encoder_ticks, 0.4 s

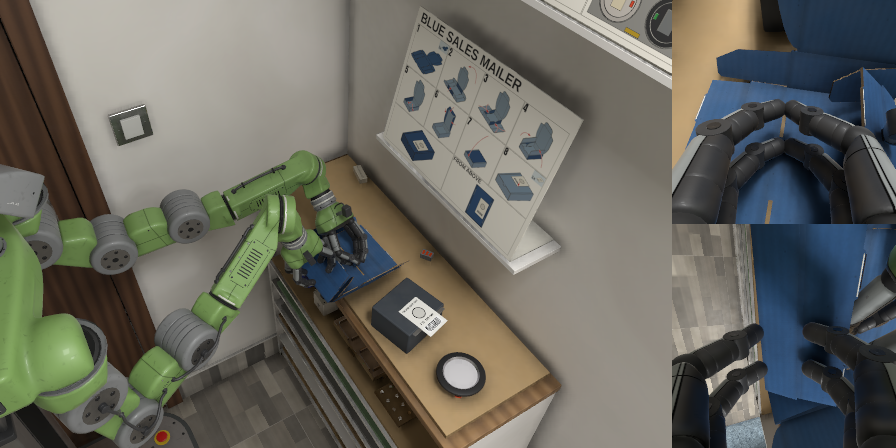R joints -21 15 81 26 40 -129 63, 618 -22 917, 33 2 -94, 94 3 33, 32, tips 19 -24 147, 18 24 147, -18 24 147, -18 -23 147. L joints -4 55 27 20 79 -106 51, 724 -31 902, 12 -72 -68, -99 -16 0, 0, tips 18 7 146, 18 -6 146, -18 -6 145, -18 7 145. Torso joints 551. Base. Camera 189 -841 2050, 35 59 -73, 86 -51 0
1813,2216,2968,2340,2507,580,2761,32,19,-24,147,18,24,147,-18,24,147,-18,-23,147,1997,2670,2352,2273,2945,840,2631,0,18,7,146,18,-6,146,-18,-6,145,-18,7,145,551,0,0,2048

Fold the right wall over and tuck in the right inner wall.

1814,2220,2959,2338,2505,585,2758,34,19,-24,147,18,26,147,-18,25,147,-18,-23,146,1998,2656,2351,2280,2941,850,2623,0,18,5,145,18,-3,144,-18,-4,144,-18,6,145,551,0,0,2048
